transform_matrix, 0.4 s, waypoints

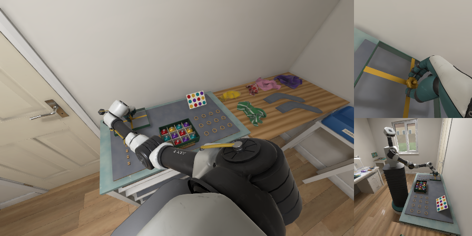R 665 -172 96, 0 0 -100, 85 -53 0, 25, tips 14 30 125, 22 71 127, 3 70 127, -10 40 66, -22 39 60. Base. Head -42 49. Camera 52 -55 717, 49 -44 -75, -67 -74 0
matrix: 0.533 0.846 0.002 0.665 0.846 -0.533 -0.003 -0.172 -0.001 0.003 -1.000 0.096; gripper: 0.025; thumb: 0.014 0.030 0.125; index: 0.022 0.071 0.127; middle: 0.003 0.070 0.127; ring: -0.010 0.040 0.066; little: -0.022 0.039 0.060
base: 0.000 0.000 0.000
head: -0.732 0.851

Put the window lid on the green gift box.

matrix: 0.533 0.846 -0.001 0.535 0.846 -0.533 -0.003 -0.252 -0.003 0.001 -1.000 0.124; gripper: 0.010; thumb: 0.013 0.039 0.123; index: 0.022 0.068 0.126; middle: 0.004 0.065 0.126; ring: -0.010 0.040 0.065; little: -0.021 0.039 0.060
